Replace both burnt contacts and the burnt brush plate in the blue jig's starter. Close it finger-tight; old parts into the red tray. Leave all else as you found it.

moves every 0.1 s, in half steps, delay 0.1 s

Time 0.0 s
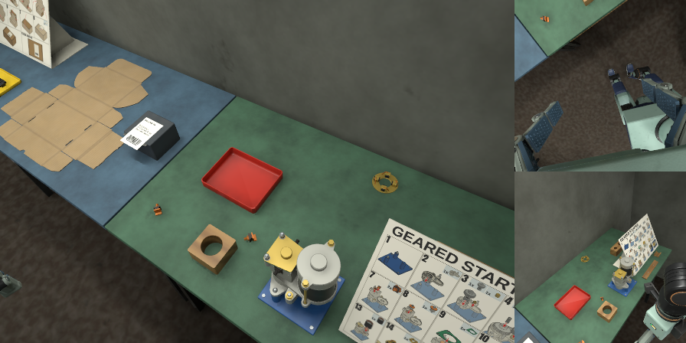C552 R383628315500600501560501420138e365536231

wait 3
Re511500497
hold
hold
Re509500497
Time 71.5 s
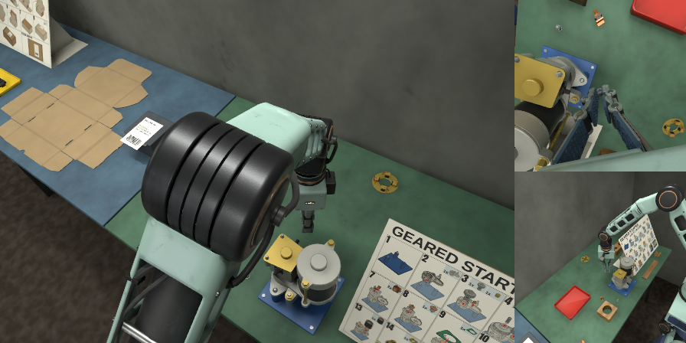C552 R510691356499600499515501599009e488564297

R519586512501546498500
R510564507503528499500
R503550503
R502532501
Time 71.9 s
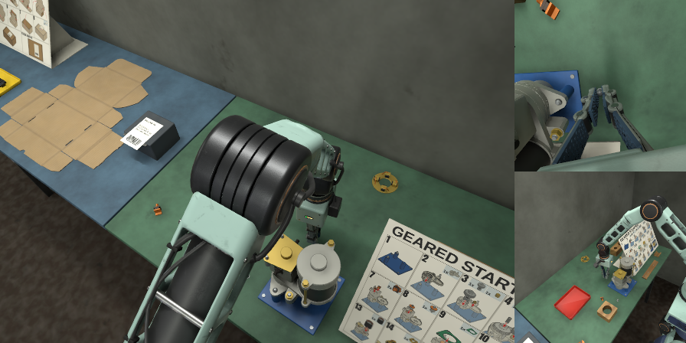C552 R514708358499600500543501590009e491574305

R500518500501500498500
hold
hold
hold
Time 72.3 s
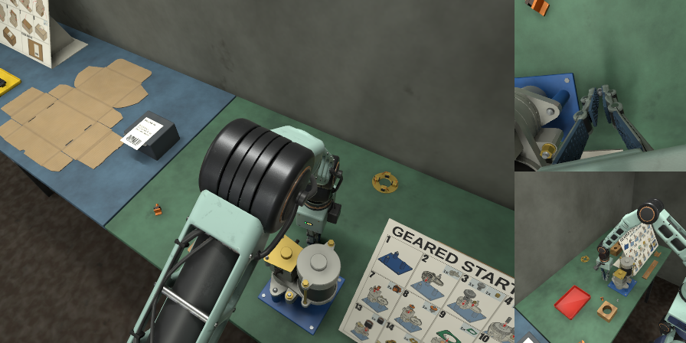C552 R514712358500600500543500590009e491575306

R499502502500500500509
hold
hold
hold
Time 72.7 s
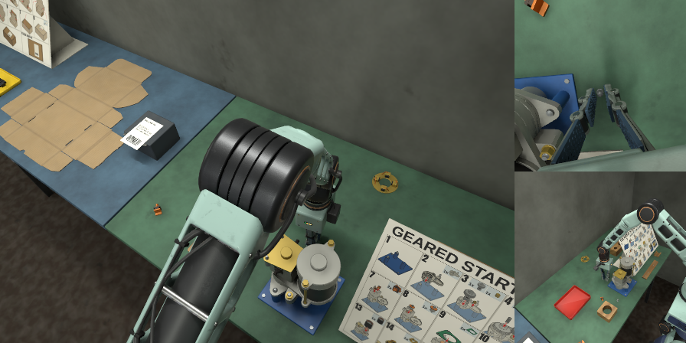C552 R514712358500600500543500590019e491575306

hold
hold
R500484500
R501466498
R496440494
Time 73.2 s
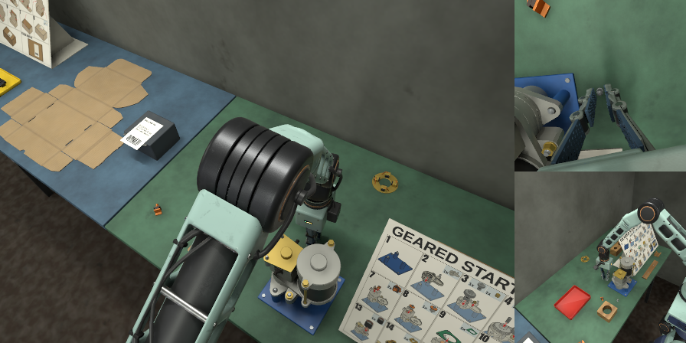C552 R514708358500600500543500590019e491573305

R492416491
R492392487
R492378485e461432445
R488374484499502502500e455436444
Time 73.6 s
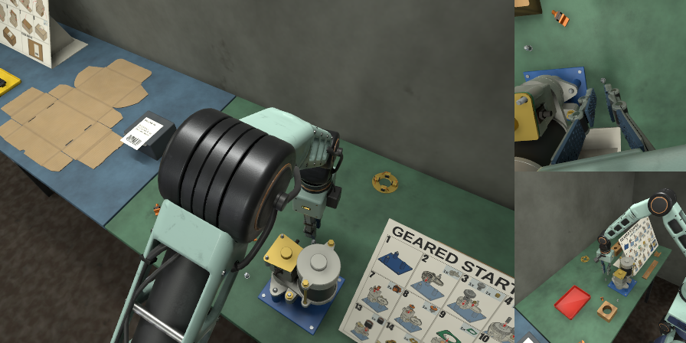C552 R512686356501600501543499590019e484559294

R487376483499506502500
R487390481497522501500
R485412481497542501517
R485444482497566501500
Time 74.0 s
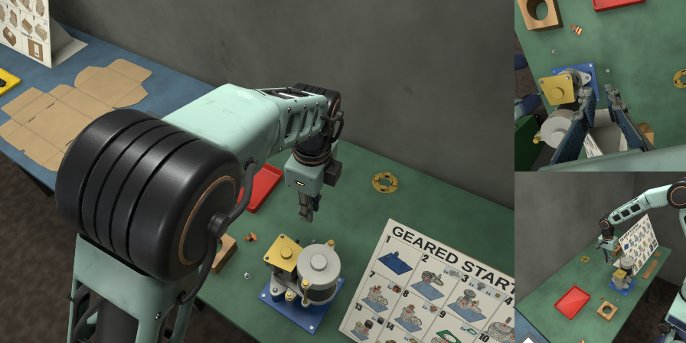C552 R509662352500600501558499582019e474549283

R486474479497584501500
R486490479498592499500
R485496481498594499500
R485500481498596499500
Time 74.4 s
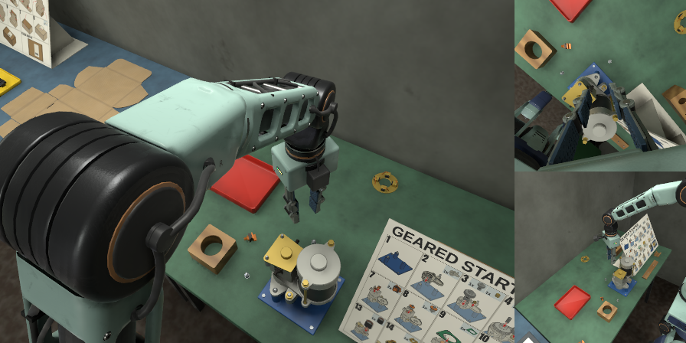C552 R506658348500600500593500537036e470546281

R485502481500596500500
R485502481500596500500
R485500481500596500500
R486500479498596499500
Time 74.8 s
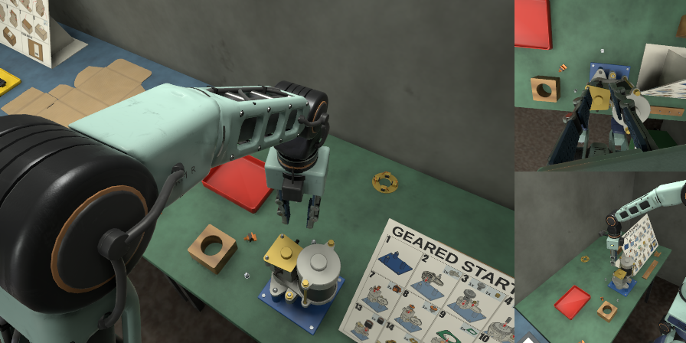C552 R503659343500600501591500458036e464544278

R486498479498596499500
R485500481500596500500
R485500481500596500500
R485500481498596499500
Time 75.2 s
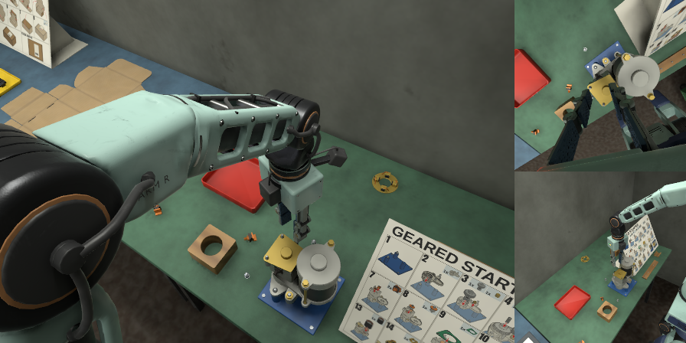C552 R499659338500600500539500408036e459542275

R485500481498596499500
R487508481500596500500
R490518484500592500500
R494530492498578499500
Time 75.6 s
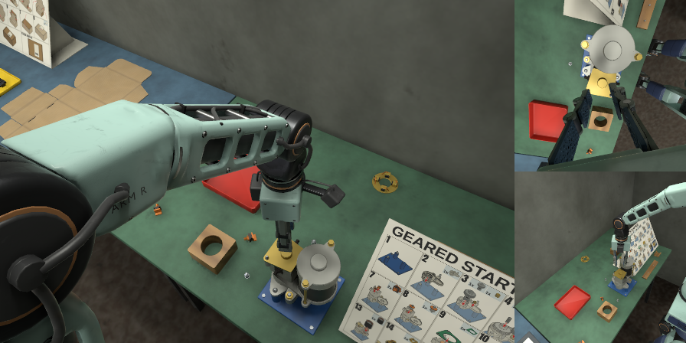C552 R497660334500600500469500405036e457541274

R497538497498558499500
R498536499500536500500
R500530500500516500500
R500516500
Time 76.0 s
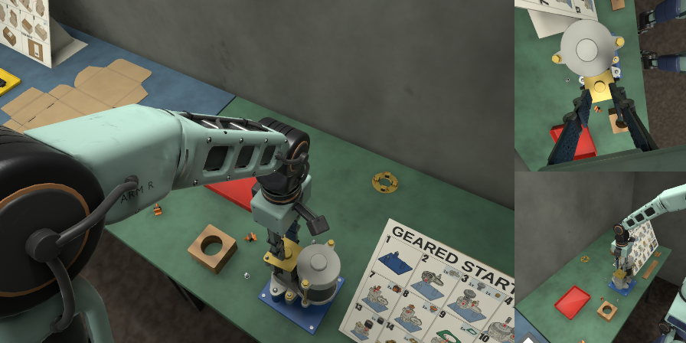C552 R496668334500600500442500418036e457543279

hold
hold
R502512501
R502524501502500501500
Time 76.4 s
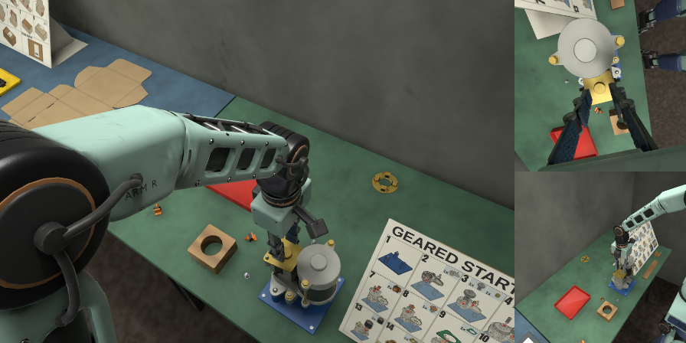C552 R496669334500600500442500418036e458543280

R502528501
R501522498
R498514499
hold
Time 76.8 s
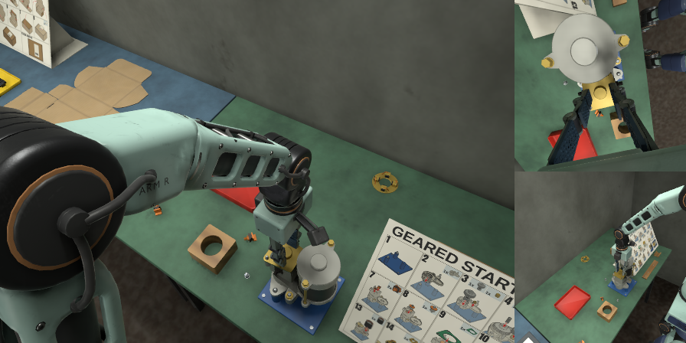C552 R496674334500600500442500419036e459544282

R500500500
hold
R500500500500500500480
hold
hold
